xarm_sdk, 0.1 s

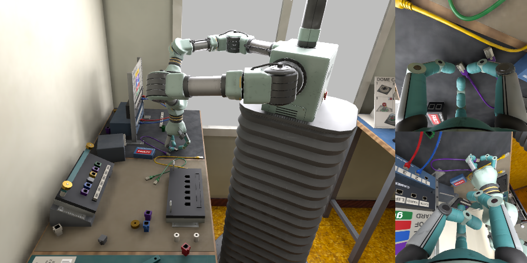R 580 16 219, -11 54 -83, -80 45 40, 30, tips 0 28 102, 18 10 147, -18 11 147. L 482 91 6, 0 0 -100, 15 99 0, 25, tips 0 21 132, 18 -11 133, -18 -10 133. Base. Camera -113 997 697, 41 -77 -48, -87 -49 5
right.set_servo_cartesian([580.3, 15.6, 218.5, 154.5, 22.4, -129.6])
right.set_gripper_position(182)
right.move_thumb(0.0, 27.9, 101.9)
right.move_index(17.6, 10.4, 146.6)
right.move_middle(-18.2, 10.9, 146.7)
left.set_servo_cartesian([481.9, 91.2, 6.3, 180.0, 0.1, 171.1])
left.set_gripper_position(152)
left.move_thumb(0.0, 20.5, 132.4)
left.move_index(17.8, -10.5, 132.8)
left.move_middle(-18.0, -10.5, 132.8)
base.move(0.0, 0.0, 0.0)

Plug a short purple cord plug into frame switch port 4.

right.set_servo_cartesian([580.4, 15.5, 218.5, 154.5, 22.5, -129.6])
right.set_gripper_position(185)
right.move_thumb(0.0, 27.8, 101.9)
right.move_index(17.8, 11.1, 147.2)
right.move_middle(-18.3, 11.4, 146.9)
left.set_servo_cartesian([482.2, 91.4, 3.0, 180.0, 0.1, 171.2])
left.set_gripper_position(154)
left.move_thumb(0.0, 20.7, 132.5)
left.move_index(17.8, -10.2, 132.1)
left.move_middle(-17.9, -10.4, 132.0)
